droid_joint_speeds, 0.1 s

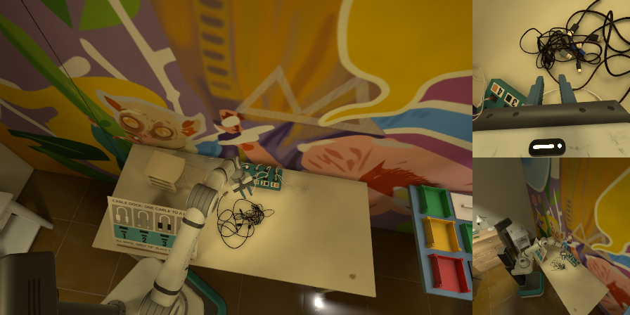R joints -16 57 78 -34 61 -24, 676 59 843, -3 -52 -85, -88 42 -23, 26. Torso joints 511. Base. Camera 173 -166 2194, 41 26 -87, 62 -78 6

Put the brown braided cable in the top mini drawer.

[-0.12, 0.11, 0.32, -1.00, -0.29, -0.68, 0.80, 0.000, 0.000, 0.000, 0.00]
